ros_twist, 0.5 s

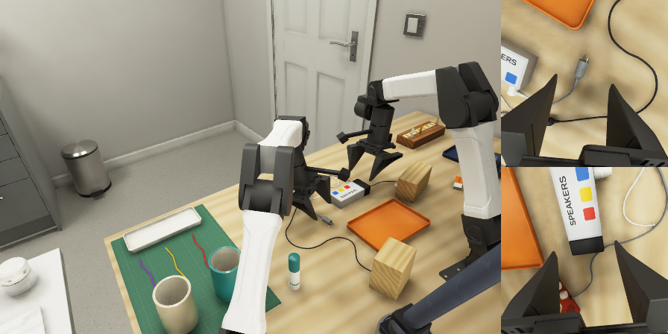R 423 -249 72, -9 18 -98, 99 14 -6, 75. L 360 -69 54, -16 -22 -96, -39 91 -14, 68. Camera -211 353 644, 78 -31 -54, -41 -91 -8

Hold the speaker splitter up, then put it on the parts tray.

right_twist: {linear: {x: 0.003, y: -0.004, z: -0.013}, angular: {x: -0.01, y: 0.00, z: -0.01}}
right_gripper: {position: 0.075}
left_twist: {linear: {x: 0.001, y: -0.011, z: -0.010}, angular: {x: -0.04, y: 0.03, z: -0.10}}
left_gripper: {position: 0.036}
